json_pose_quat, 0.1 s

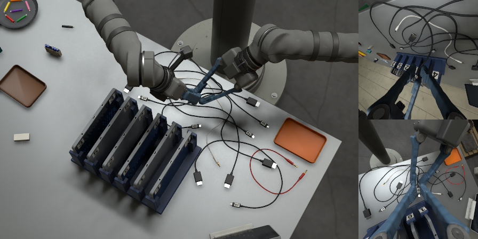R 559 56 991, -27 40 -87, 38 88 29, 8. L 538 74 967, 51 -55 -66, 56 79 -23, 14. Camera 1143 287 2444, -33 -15 -93, -37 93 -2
{"right": {"position": [0.559, 0.056, 0.991], "rotation": [0.172, -0.169, -0.953, -0.181], "gripper": 0.008}, "left": {"position": [0.538, 0.074, 0.967], "rotation": [0.349, 0.233, 0.880, -0.222], "gripper": 0.014}}

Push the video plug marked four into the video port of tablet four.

{"right": {"gripper": 0.000}, "left": {"gripper": 0.000}}
